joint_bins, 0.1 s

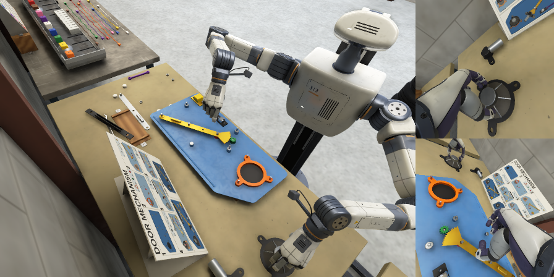R joints 116 88 -98 132 91 -69 21, 421 -300 163, 0 0 -100, 91 42 0, 22, tips 16 21 107, 16 73 108, 6 44 74, -10 40 66, -21 39 59. L joints 71 39 -67 91 52 -73 41, 659 173 45, 0 1 -100, -99 14 0, 62, tips 14 -9 124, 24 -85 126, 6 -85 125, -10 -40 66, -21 -39 59. Torso joints 617. Base. Camera 979 69 826, -52 -37 -77, -64 77 6

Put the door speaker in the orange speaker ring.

128 128 128 128 128 128 128 59 128 128 128 128 128 128 128 128 128 128 128 128 128 128 128 128 128 128 128 128 128 128 163 128 128 128 128 128 128 128 128 128 128 128 128 128 128 128 128 128 128 128
